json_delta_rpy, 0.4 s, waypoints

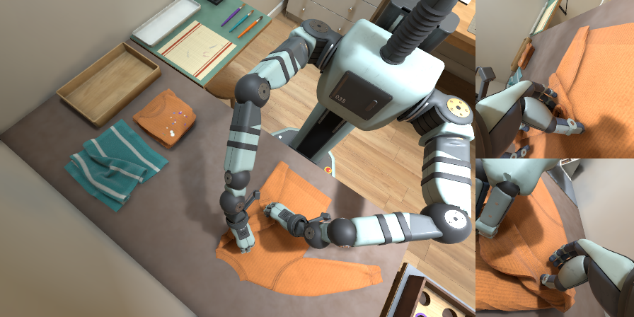R 631 -19 807, 1 -1 -100, 47 88 0, 27, tips 12 20 105, 17 60 105, 3 59 106, -11 60 103. L 509 27 809, 7 -2 -100, 17 99 -1, 59, tips 26 3 104, 17 -78 106, 3 -59 105, -10 -60 102. Base. Camera 711 -55 1616, -33 -18 -93, -61 79 7

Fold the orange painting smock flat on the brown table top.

{"right": {"position": {"x": 0.1, "y": 0.4, "z": -0.2}, "grip": 0.35, "thumb": {"thumb_x": 0.1, "thumb_y": -0.5, "thumb_z": 0.1}, "index": {"index_x": 0.0, "index_y": 0.4, "index_z": 0.0}, "middle": {"middle_x": 0.0, "middle_y": 0.1, "middle_z": 0.0}, "ring": {"ring_x": 0.0, "ring_y": 0.1, "ring_z": 0.0}}, "left": {"position": {"x": 0.1, "y": 0.0, "z": -0.2}, "grip": 0.38, "thumb": {"thumb_x": -12.3, "thumb_y": -20.7, "thumb_z": -0.3}, "index": {"index_x": 0.2, "index_y": 17.5, "index_z": -1.2}, "middle": {"middle_x": 0.0, "middle_y": -0.4, "middle_z": 0.6}, "ring": {"ring_x": 0.0, "ring_y": -0.4, "ring_z": 0.0}}, "base": {"forward": -0.2, "left": 0.2, "turn_left": 0.0}}
